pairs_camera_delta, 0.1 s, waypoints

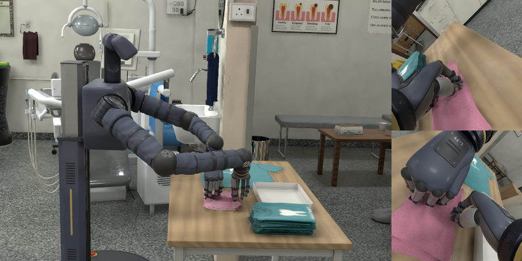R 160 270 2046, -4 98 21, 5 -21 98, 0, tips 17 39 125, 23 52 126, 8 52 127, -12 47 121, -28 49 109. L 52 264 2055, -3 98 21, 6 -20 98, 0, tips 16 -42 125, 23 -53 127, 8 -52 127, -13 -48 122, -27 -49 109. Base. Camera 705, 3 -98 -21

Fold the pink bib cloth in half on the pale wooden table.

R: position x=+2 y=-21 z=-6 rotation rx=+0.0 ry=+0.1 rz=-0.2 thumb thumb_x=+3 thumb_y=+38 thumb_z=-21 index index_x=-5 index_y=-23 index_z=-11 middle middle_x=-4 middle_y=-12 middle_z=-7 ring ring_x=+0 ring_y=+0 ring_z=+0 little little_x=+0 little_y=+0 little_z=+0 | L: position x=-1 y=-20 z=-4 rotation rx=+0.1 ry=-0.7 rz=+0.0 thumb thumb_x=+4 thumb_y=-37 thumb_z=-20 index index_x=-4 index_y=+22 index_z=-11 middle middle_x=-3 middle_y=+14 middle_z=-7 ring ring_x=+0 ring_y=-1 ring_z=+0 little little_x=+0 little_y=+0 little_z=+0 | base forward=+0 left=+0 turn_left=+0.0
